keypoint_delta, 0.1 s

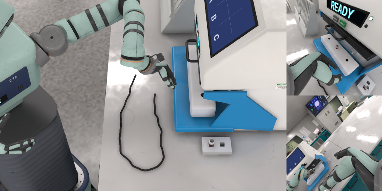R -362 965 626, 61 14 78, 71 34 -62, 81, tips 13 -10 103, 18 89 104, 3 90 105. L 71 1169 930, 58 66 -48, -24 -43 -87, 9, tips 13 -23 103, 14 -53 104, 5 -36 61. Camera 1364, -2 80 60, 100 3 0

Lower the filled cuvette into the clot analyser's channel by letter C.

R499500499499500500499500500 L513509445500505502504508519t500506501i499491502m500500501
